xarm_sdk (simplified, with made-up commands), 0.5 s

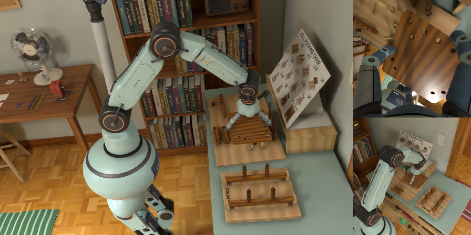R 515 82 200, 0 31 -95, 1 -95 -31, 141, tips 0 -51 151, 84 34 139, -86 36 138. Base. Camera 379 -1042 1165, -11 77 -63, 99 2 -15
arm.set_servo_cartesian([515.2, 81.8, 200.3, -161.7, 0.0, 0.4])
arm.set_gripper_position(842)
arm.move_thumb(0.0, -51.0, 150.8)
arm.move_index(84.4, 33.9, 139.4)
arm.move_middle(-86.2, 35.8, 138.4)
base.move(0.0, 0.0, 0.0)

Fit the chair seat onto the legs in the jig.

arm.set_servo_cartesian([517.3, -30.8, 188.5, -162.5, 0.0, 0.0])
arm.set_gripper_position(756)
arm.move_index(43.1, 25.0, 149.4)
arm.move_middle(-44.8, 25.8, 149.5)
